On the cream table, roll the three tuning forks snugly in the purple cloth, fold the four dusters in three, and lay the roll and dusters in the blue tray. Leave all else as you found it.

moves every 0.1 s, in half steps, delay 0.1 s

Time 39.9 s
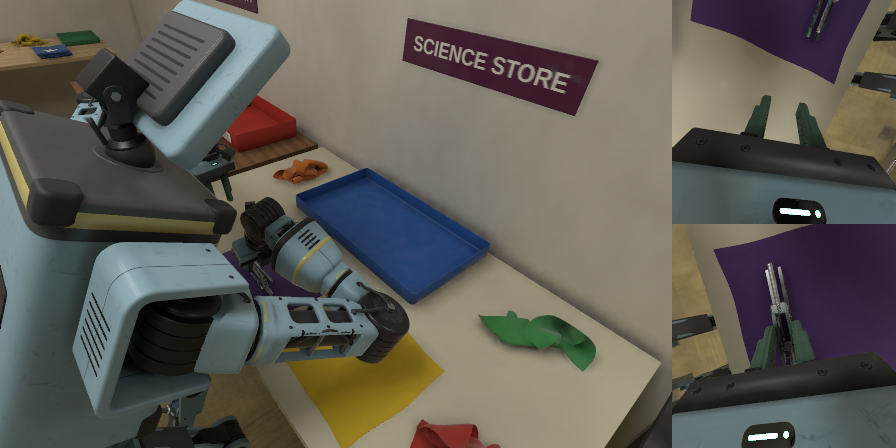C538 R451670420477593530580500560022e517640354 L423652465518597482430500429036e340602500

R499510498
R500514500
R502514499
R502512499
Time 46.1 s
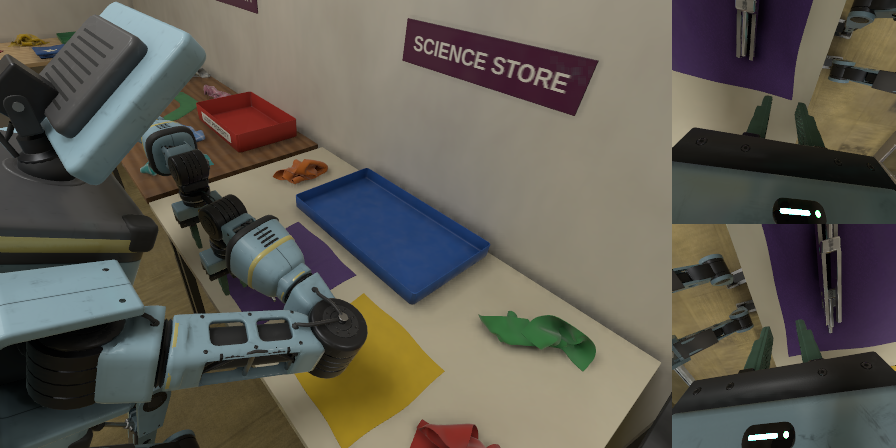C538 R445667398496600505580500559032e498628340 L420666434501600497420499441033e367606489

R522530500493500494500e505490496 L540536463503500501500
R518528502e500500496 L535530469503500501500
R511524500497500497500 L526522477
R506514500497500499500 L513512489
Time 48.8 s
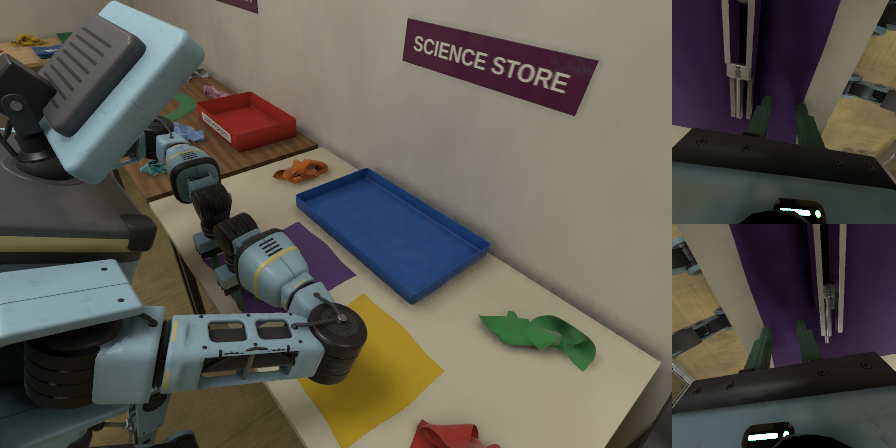C538 R450680398500600500581500559032e498630338 L430680427500600500419500441033e379613483

R503506503500500500494 L503506503500500500496
R505506502500500500496
R505506502500500500494 L503504503500500500496
R505506502
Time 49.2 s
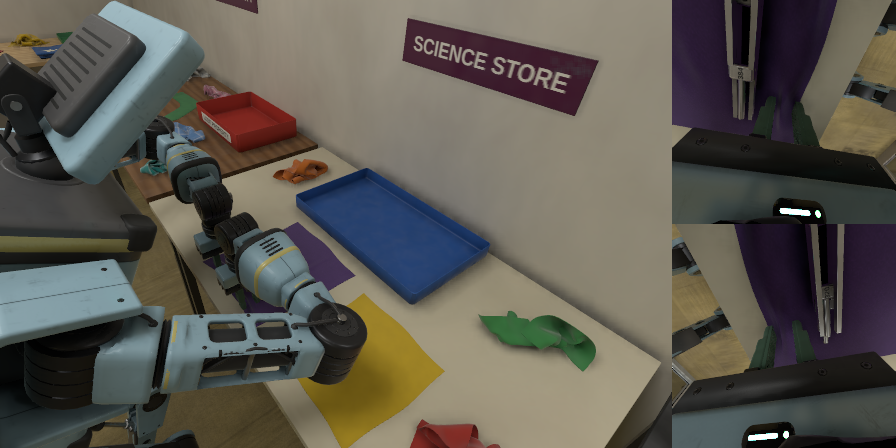C538 R450680398500600500581500559020e498630338 L430680427500600500419500441020e379613483

R505506502500500500495 L503506503500500500496
R505506502 L503506503
R505506502500500500496 L503506503500500500496
R505506502 L503506503
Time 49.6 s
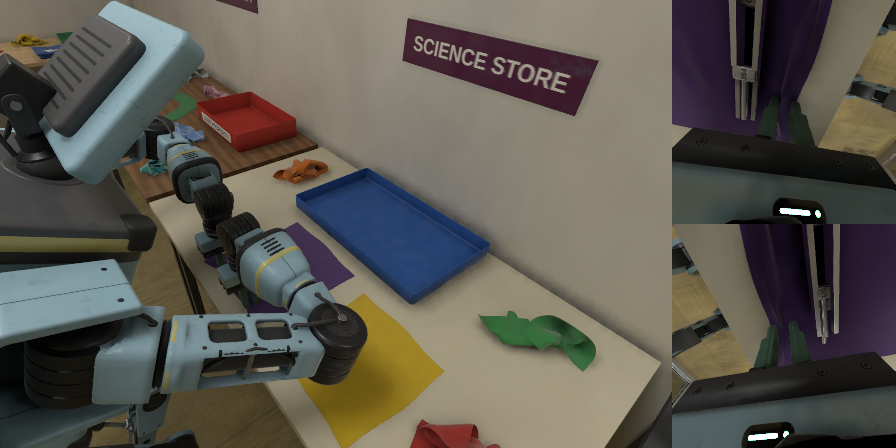C538 R451680398499600500580500559012e498630338 L431680427500600500419500441012e379613483

R505506502499502498497 L503506503500500500497
R506506504 L504504505
R505506502500500500497 L504506505500500500497
R505506502
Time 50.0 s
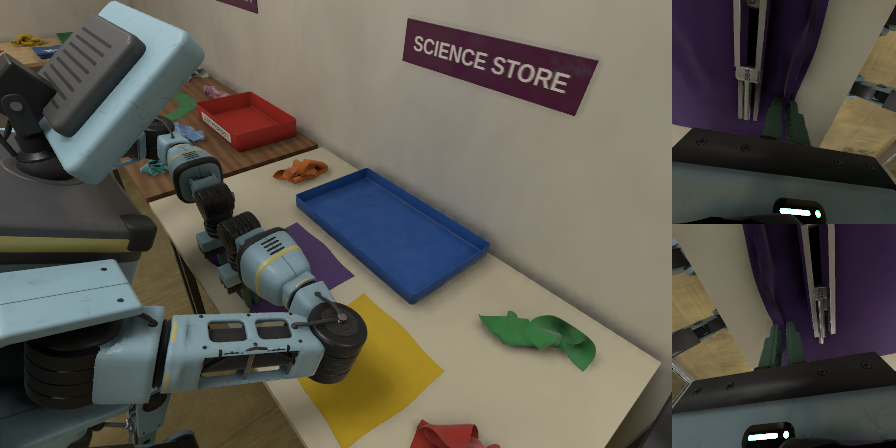C538 R451680399500600500581500559002e498630338 L431680428500600500419500441003e379613483

R505506502500500500497 L503506503500500500497
hold
R503506503 L503506503
R503506503500500500504 L503506501500500500504
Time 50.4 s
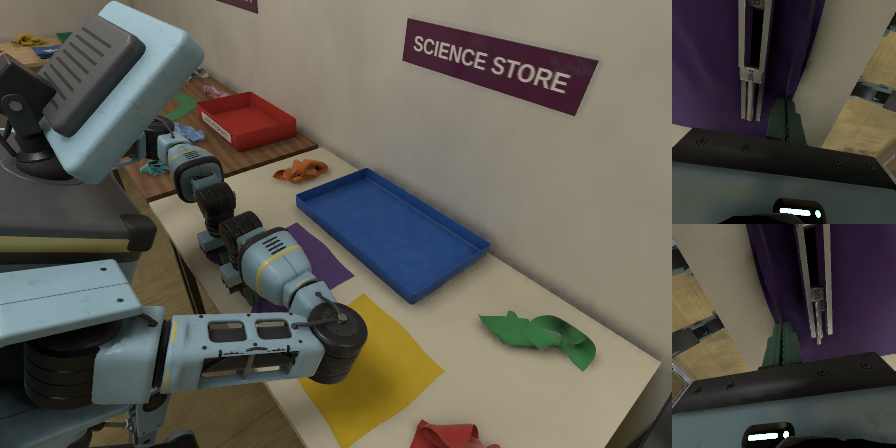C538 R452680399500600500581500559001e498630338 L432680428500600500419500441002e379613483

R503506501
L501506502
hold
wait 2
R503504501505500502500 L501502502497500499500
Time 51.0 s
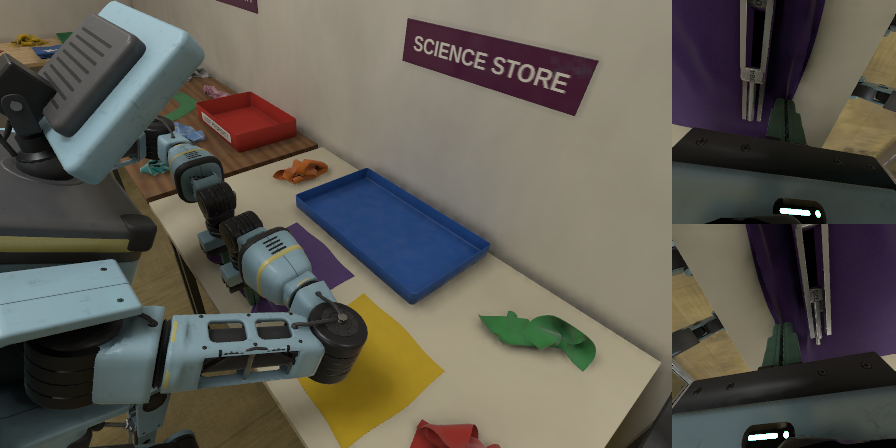C538 R452680400500600500581500559002e498630338 L432680428500600500419500441002e379613483

R503500501511500506500 L501500502495500498500
R503496501515500511500 L503496501492500495500
R503492503518500513500 L503492501491500493500
R503490503518500514500 L502490499491500493500
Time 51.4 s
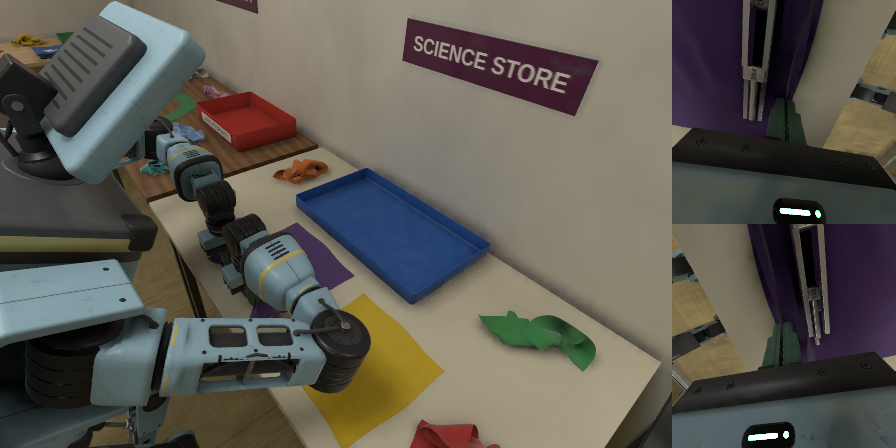C538 R453679400494599508581500559002e500631332 L432679429503600496419500441002e376614485

R501490502518500514500 L502490499492500495500
R501490502518500513500 L502492499492500495500
R503490501518500513500 L503492501492500495500
R503492501514500509500 L500494500492500495500
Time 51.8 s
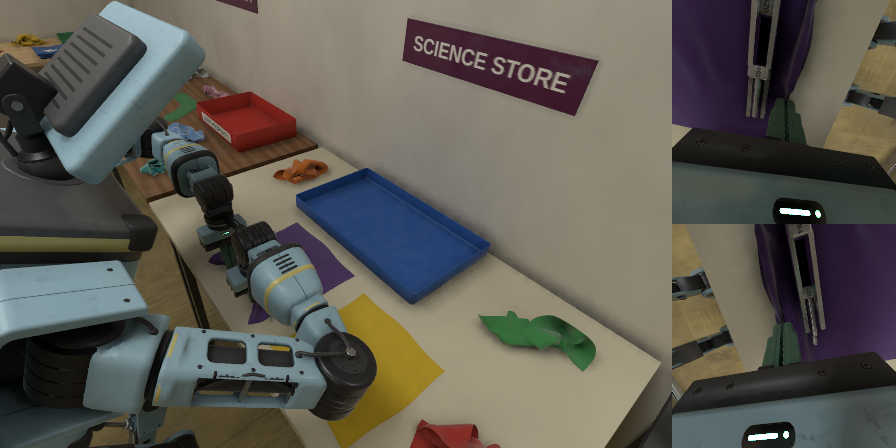C538 R453677400485596521581500559002e501632322 L433677429507599489419500441002e372614487

R501494502512500508500 L500494500494500496500
hold
hold
hold
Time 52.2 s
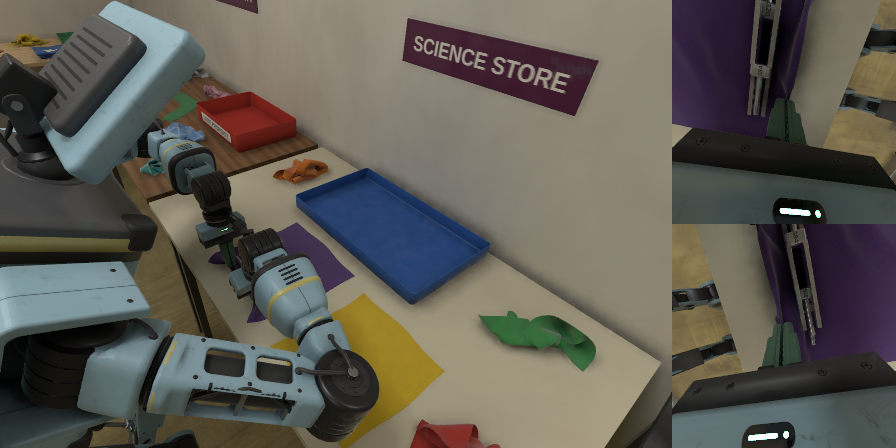C538 R453676401480594528581499559002e501633318 L433676429510599486419500441002e370615487

hold
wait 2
L500500500500500500510
L499500498500500500507
L496500495500500500504
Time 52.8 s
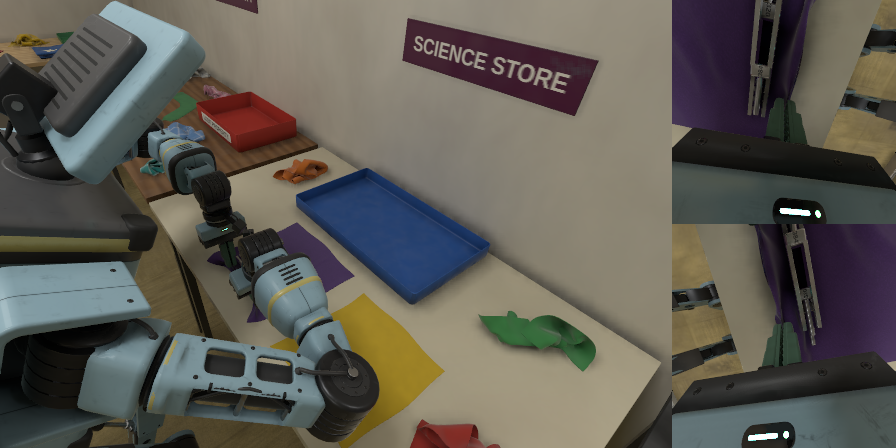C538 R453676401480594528581500559002e501633318 L433676429510599486419500441012e370615487

L493500494
L493498494500500500507
L493498494
L494498496
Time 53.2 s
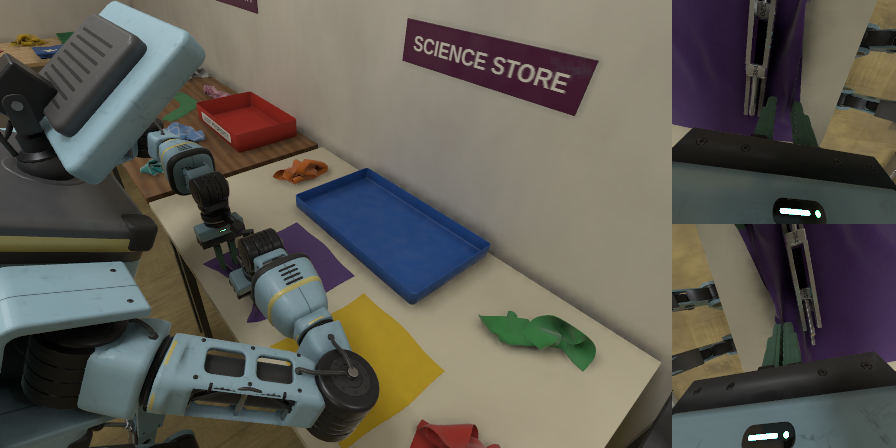C538 R453676401480594528581499559002e501633318 L432676427510599486419500441022e370615487

L497500497
hold
hold
hold
L501484497497500497507
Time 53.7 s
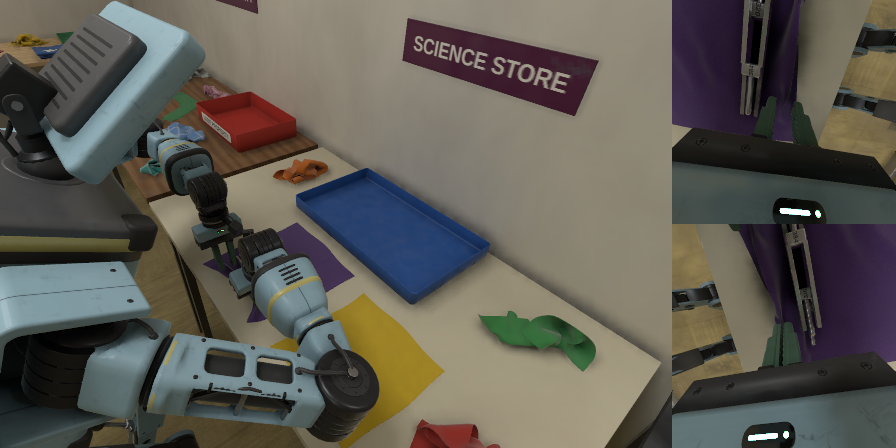C538 R453676401480594528581499559002e501633318 L431676427510599486419500441022e370615487

L502468495494500496515
L506466493492500495500
L509476490491500493513
L518488485488500492500
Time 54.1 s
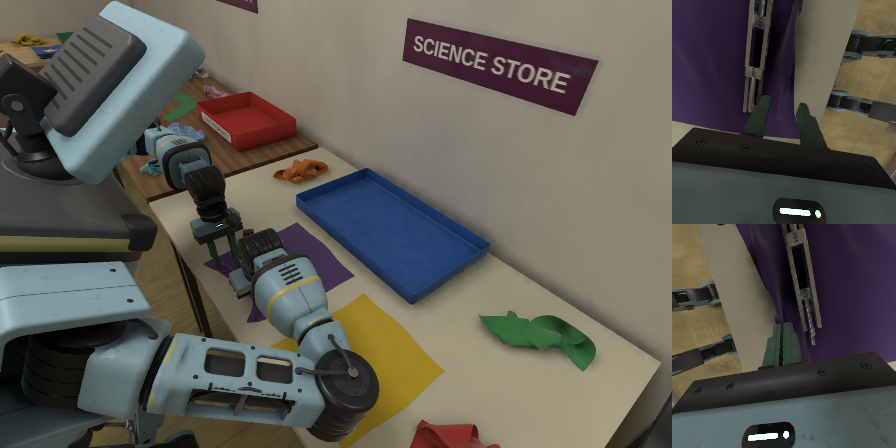C538 R453676401480594528581499559002e501633318 L432670426513597482419500441044e368613488

L527496481488500492512
L534500478488500492500
L537502475490500491513e520508490
L536504477491500493500
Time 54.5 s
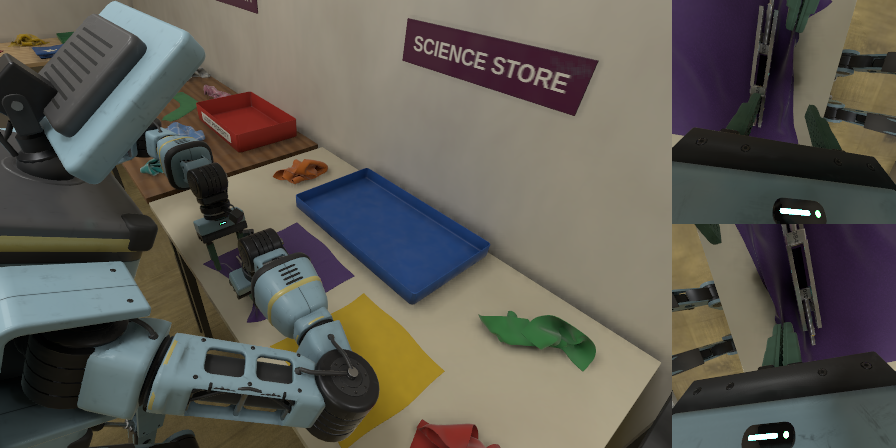C538 R453676401480594528581499559002e501633318 L438669421519594473419500441069e371616487

L529502480492500495500
L517500489
hold
hold
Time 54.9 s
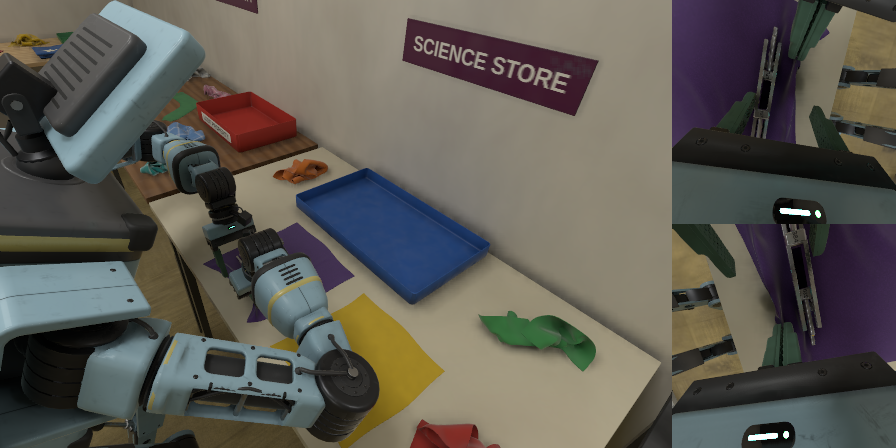C538 R453676401480594528581500559002e500633318 L443669418522593469419500441075e373617486

hold
R500500500496500506500 L500506500
R500498500494500511500 L504514499502500499500
R503498501491500516500 L505518496
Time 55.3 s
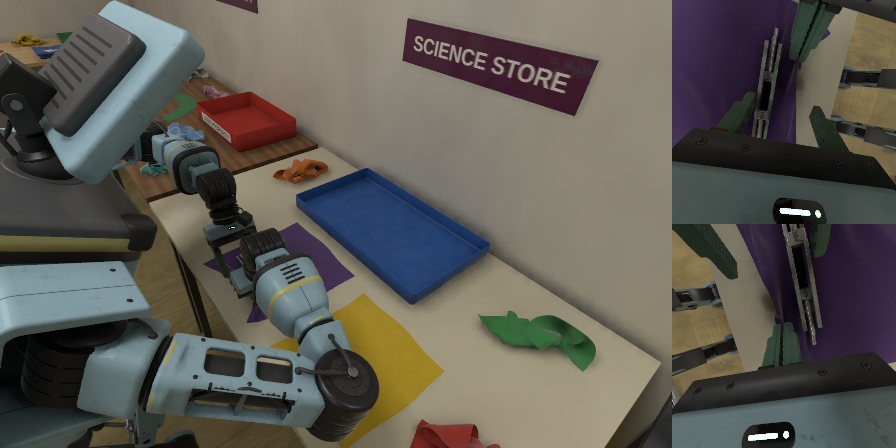C538 R453676401475594525580506559002e500633319 L444671418522593470419500441075e373618485

R503498501490500519500 L505520496
R501498502488500520500 L505520496501500497500
R501496502488500520500 L505520496
R500496500488500520500 L505520496
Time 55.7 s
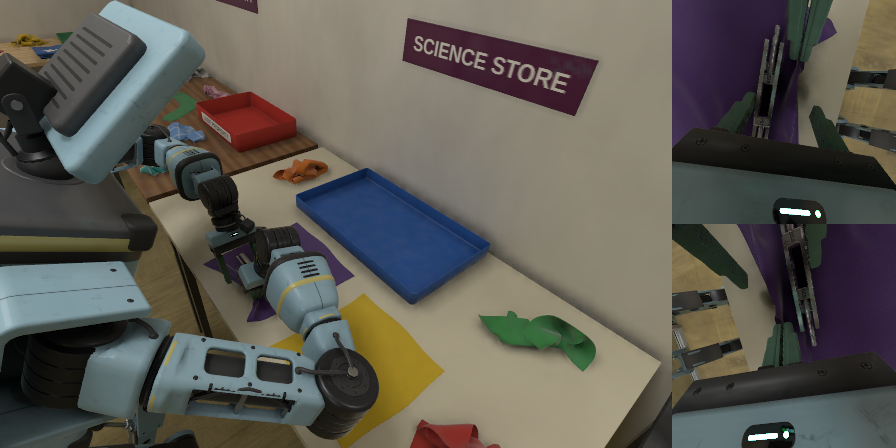C538 R454675401461591517578522558002e500633320 L445675417524593471419502441075e374620484

R502498499488500520500 L505520496502500499500
R502500499491500514500 L505516496
R501498502494500511500 L504512499
hold
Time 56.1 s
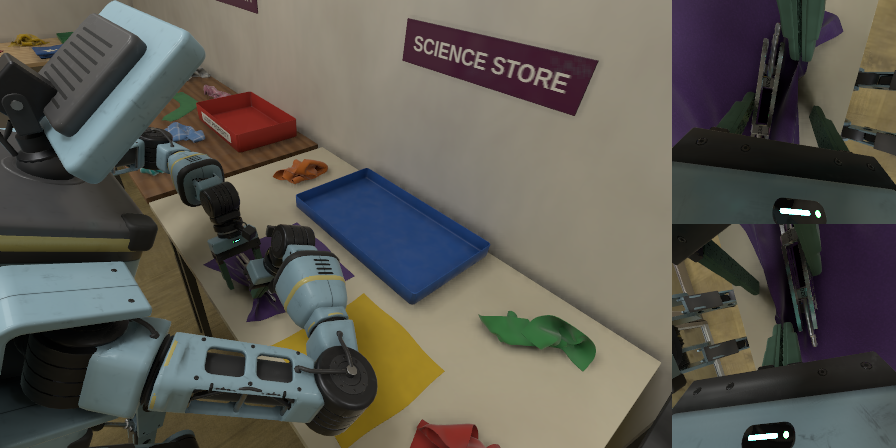C538 R454675401453587512576533556002e500634321 L446678416524593471419502441075e375622483

R500500500
hold
hold
hold
L503500501500500500494
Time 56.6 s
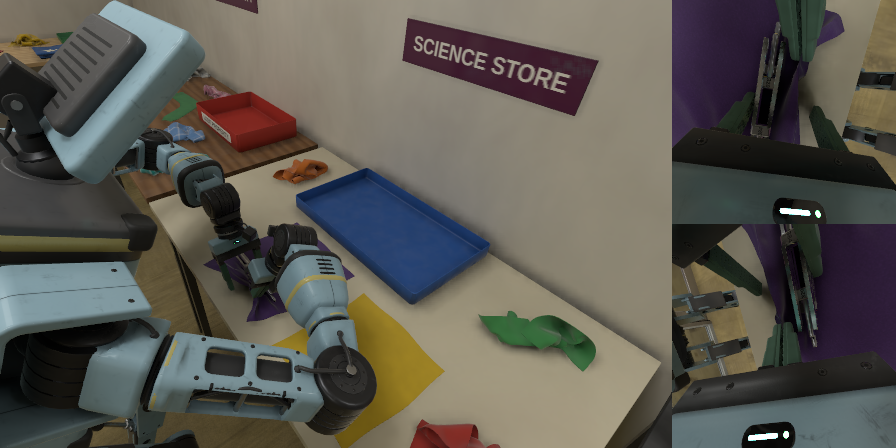C538 R454675401452587512576534556002e500634321 L446679416524593471419502441075e375622483

L505500502
L508500503500500500493
L508498505
L508498505498500501494
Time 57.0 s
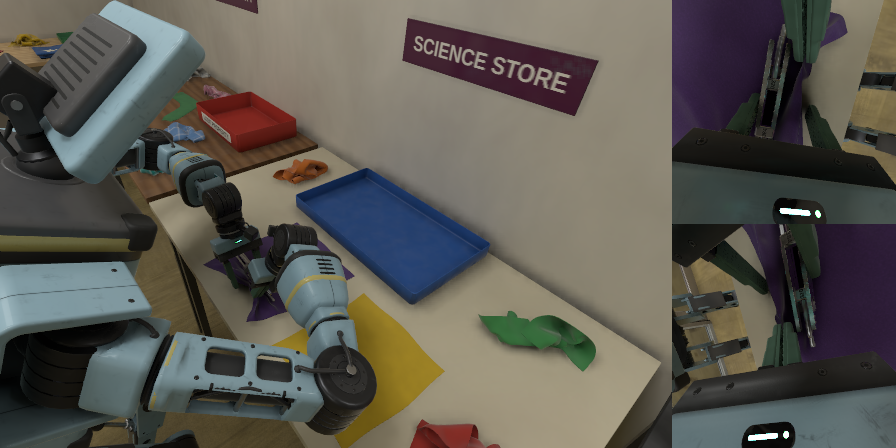C538 R454675401452587512576534556002e500634321 L447679417524593471419502441062e376622483

L508500505
L506500504498500501493
L506500504
L506500504501500502494
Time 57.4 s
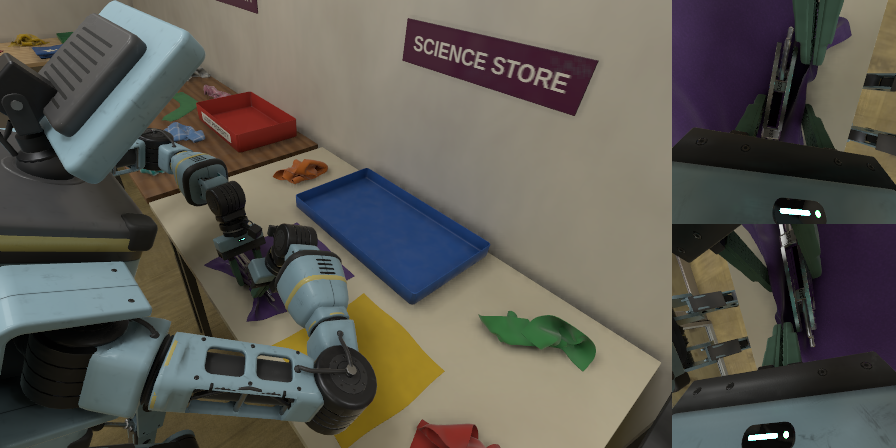C538 R454675401452587512576534556002e500634321 L449678418523593470419501441043e376622483

L505500502
L503498501500500500500
hold
L500500500
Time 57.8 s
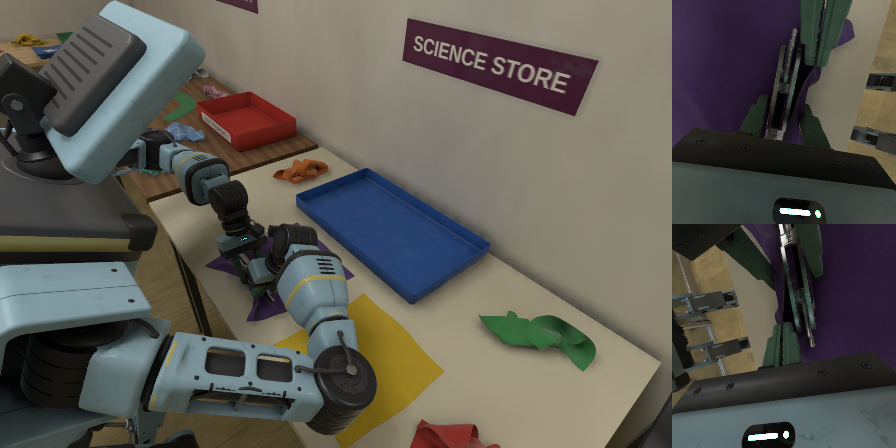C538 R454675401452587512576534556002e500634321 L449678419523593470419501441043e377622483

hold
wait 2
R497498499500500500510
R497498497498500501512
R496498495
